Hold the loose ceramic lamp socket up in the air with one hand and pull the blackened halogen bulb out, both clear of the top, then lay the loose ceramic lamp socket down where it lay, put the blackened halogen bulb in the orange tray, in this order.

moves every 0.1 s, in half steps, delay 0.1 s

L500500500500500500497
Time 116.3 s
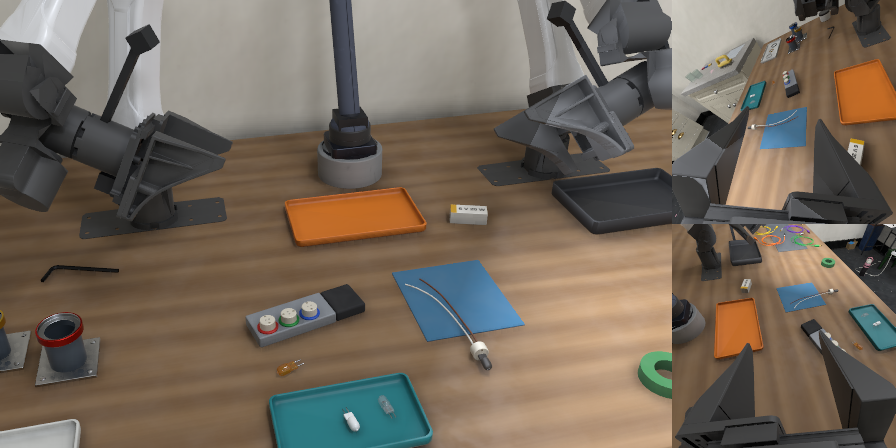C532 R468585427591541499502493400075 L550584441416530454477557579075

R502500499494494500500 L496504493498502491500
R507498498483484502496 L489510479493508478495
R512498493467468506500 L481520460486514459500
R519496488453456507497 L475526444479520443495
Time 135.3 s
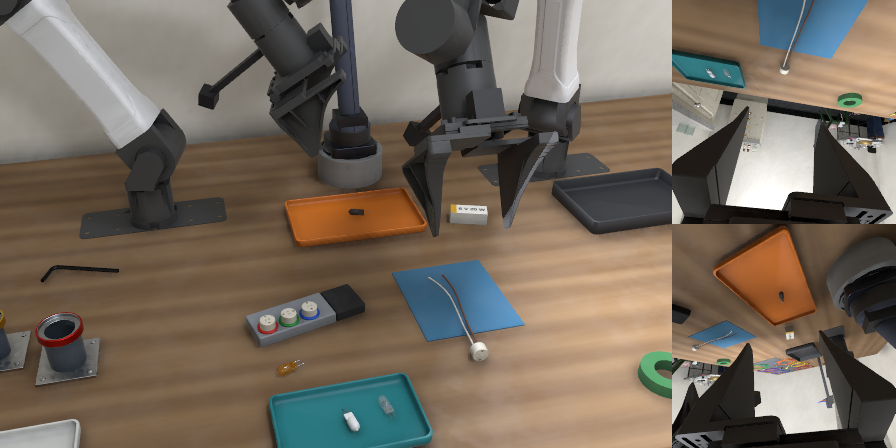C532 R488597456550587500509495600075 L532594401513579440598501521075

hold
hold
hold
hold
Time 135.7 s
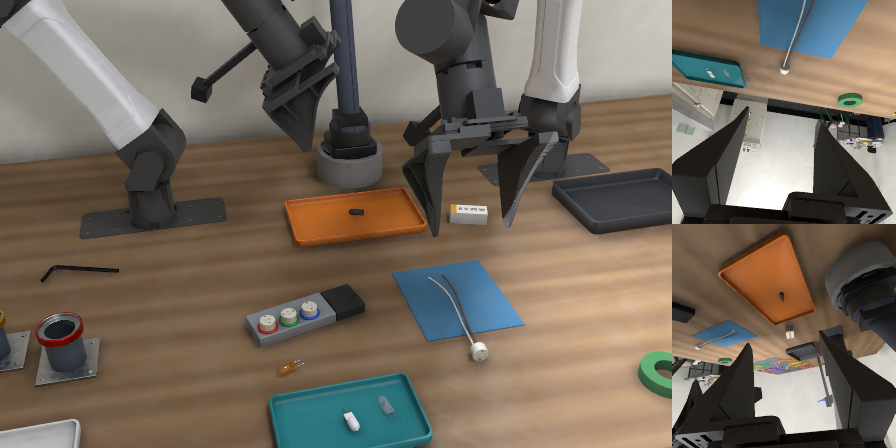C532 R486596456549587500509495599075 L532594401513579440598501521075

hold
hold
hold
hold
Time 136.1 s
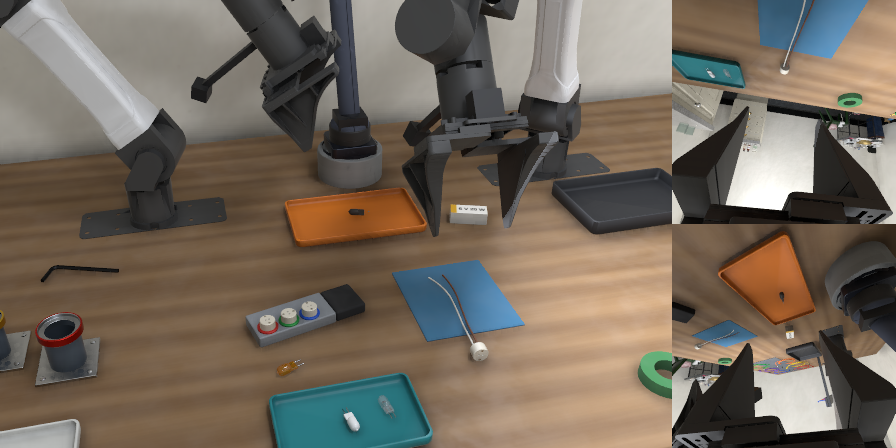C532 R486596456550587500509495599075 L532594401513579440598501521075

hold
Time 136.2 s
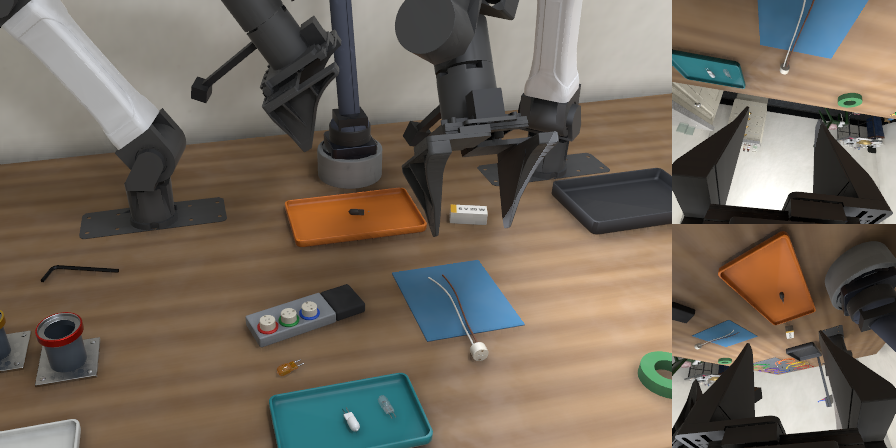C532 R486596456550587500509495599075 L532594401513579440598501521075

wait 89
L498484500
hold
hold
hold
hold
hold
hold
hold
hold
hold
hold
hold
hold
hold
hold
hold
hold
hold
hold
hold
hold
hold
hold
hold
hold
hold
hold
hold
hold
hold
hold
hold
hold
hold
hold
hold
hold
hold
hold
hold
hold
hold
hold
hold
hold
hold
hold
hold
hold
hold
hold
hold
hold
hold
hold
hold
hold
hold
hold
hold
hold
hold
hold
hold
done
